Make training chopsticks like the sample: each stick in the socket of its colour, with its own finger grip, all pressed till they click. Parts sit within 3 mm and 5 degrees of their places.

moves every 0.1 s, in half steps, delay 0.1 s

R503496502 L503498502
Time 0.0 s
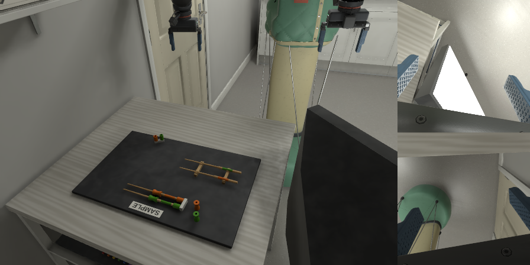C537 R484601538500600500402500522110e464484647 L619589475500600500598500478110e744550476

B501502498
B504508492
B508517484
B512526475
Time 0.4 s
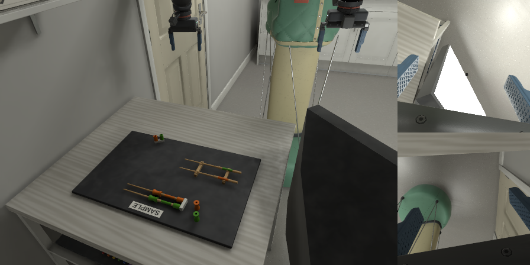C537 R484602540501600500403501524110e467484649 L618588474500600500597500476110e744550472

B516534468
B521542460
B524548455
B527554449
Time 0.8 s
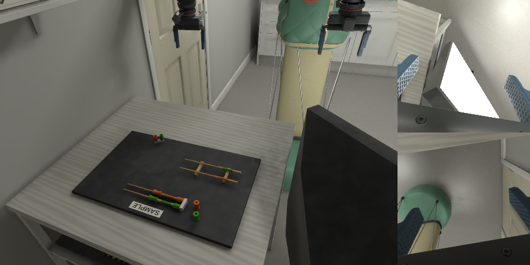C537 R490601545500600500406500534110e484484655 L616589465500600500594500466110e740550451

B530559443
B531561440
B533564438
B533565438
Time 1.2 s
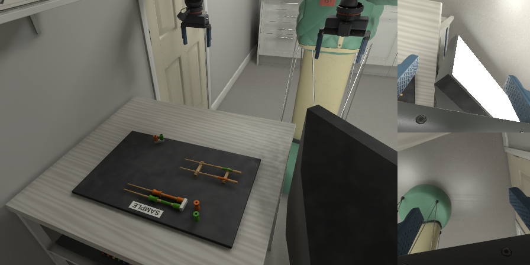C537 R498601554500600500413500550110e511484664 L608589454500600500587500451110e728550418

B533565438
B533564439
B532562441
B528556446
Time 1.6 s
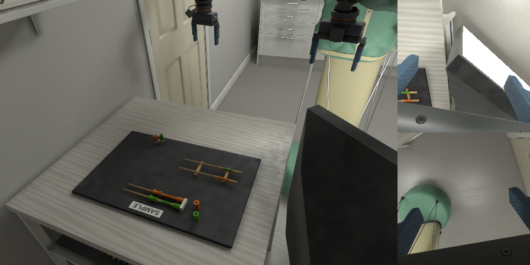C537 R508601560500600500423500564110e540484667 L600589442500600500577500436110e711550387

B526551450
B524546455
B520540462
B515532470
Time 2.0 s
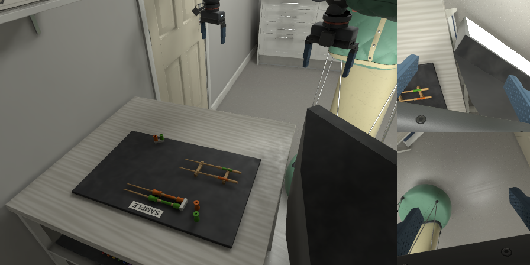C537 R516601564500600500432500573110e562484666 L591589436500600500568500427110e695550366

R503496502 B511524477
B507514486
hold
hold
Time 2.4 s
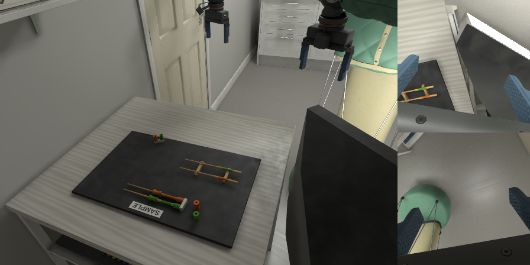C537 R519601565500600500435500576110e570484665 L589589434500600500565500424110e688550359

hold
hold
hold
hold
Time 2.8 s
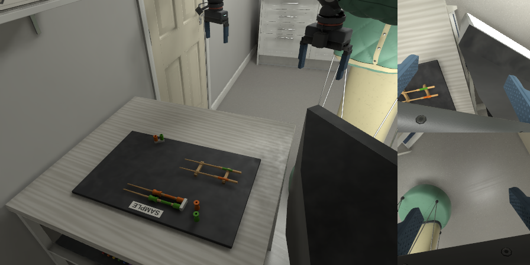C537 R519602566500600500435500576110e569484665 L588589434500600500565500424110e689550359

hold
hold
hold
hold
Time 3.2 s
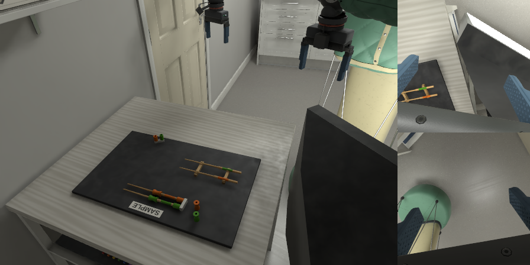C537 R519601566500600500435500576110e569484665 L589589434500600500565500424110e689550359

Le497490501
Le499468502
Le501450503
Le499446504
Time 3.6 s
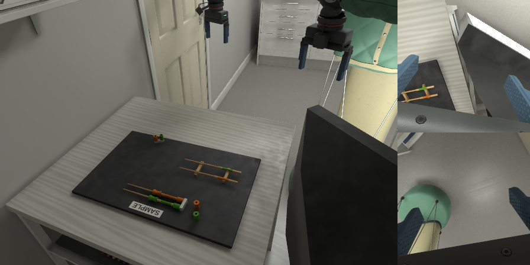C537 R519601566500600500435500576110e569484665 L588589434500600500565500424110e690544359

Le502444504
Le501444506
Le500446507
hold
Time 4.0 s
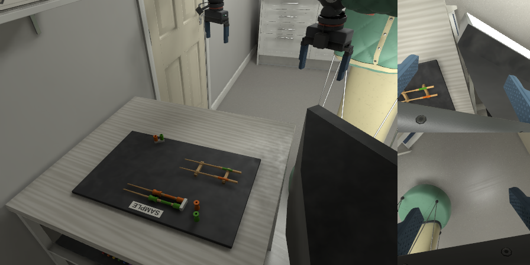C537 R519601566500600500435500576110e569484665 L589589434500600500565500424110e691532360

hold
hold
hold
hold
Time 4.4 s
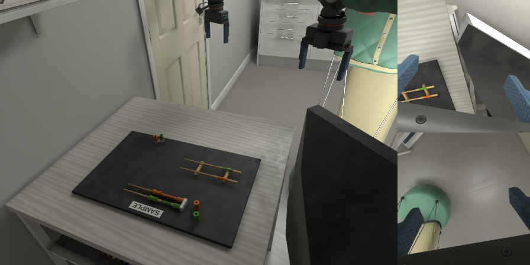C537 R519601566500600500435500576110e569484665 L588589434500600500565500424110e691530360

hold
L500498500500498500460
L495500497499494502460
L488506492498486503460
L482510491498480503460
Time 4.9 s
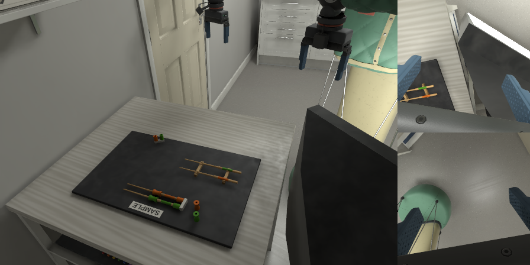C537 R519601566500600500435500576110e569484665 L587589434500600499567500426082e691531361

L474516488495472504460e473502508
L466522487494468506500e466500511
L458528484494464506500
L454532479494462506500
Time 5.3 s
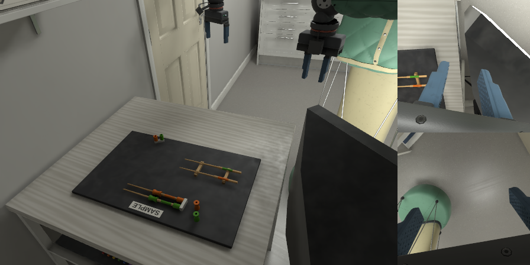C537 R519601566500600500435500576110e569484665 L581593431497600496581500441031e686530362

L451536477492462504500
L448540477492464504500
L446542476492462504500
L446540476492462504500
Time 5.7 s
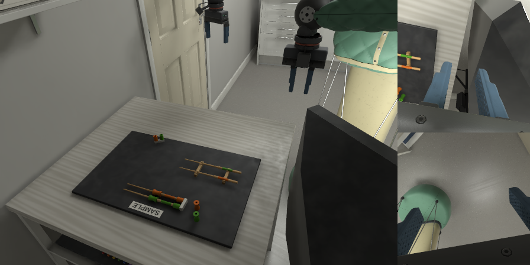C537 R519601566500600500435500576110e569484665 L570602426497599490594500465031e677534365

L443542477491462503500
L443544477492464502500e435516529
L442546476492464502500
L441544473492462502500
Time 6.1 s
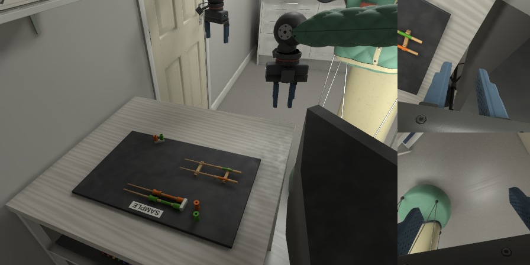C537 R519601566500600500435500576110e569484665 L557611421499599484600499491031e666536370

L443544474492462502500
L444546475492464502500
L443548477491464499500
L443544477491464499500
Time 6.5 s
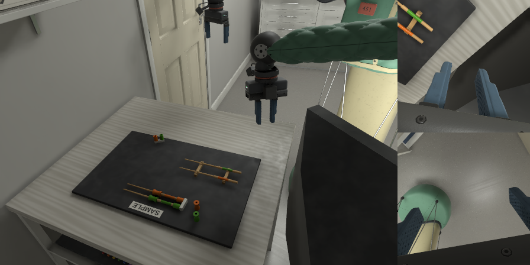C537 R519601566500600500435500576110e569484665 L545622416504598479598500518031e654542376

L443546477491462499500
L445546478491462499500
L447544479492464497500
L447546479492464497500
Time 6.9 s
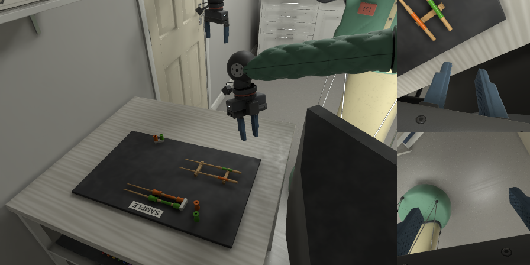C537 R519601566500600500435500576110e570484665 L532632411513596475590499544031e641549386

L449542478492464497500
L451542480492462497500
L454540482493462496500
L458540484493464496500
